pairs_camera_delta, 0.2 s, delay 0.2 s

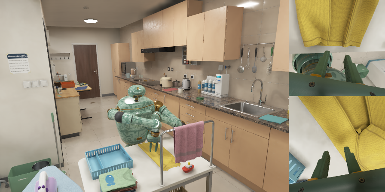R 69 431 1469, -11 99 10, 99 9 14, 33. L 33 378 1724, -38 92 14, -84 -27 -47, 33. Base. Camera 824, -3 -97 -22

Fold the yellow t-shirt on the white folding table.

R: position x=-24 y=-13 z=+27 rotation rx=+4.1 ry=+11.4 rz=-4.1 | L: position x=+15 y=-4 z=-1 rotation rx=+4.7 ry=-14.0 rz=-3.5 | base forward=+0 left=+0 turn_left=+0.0
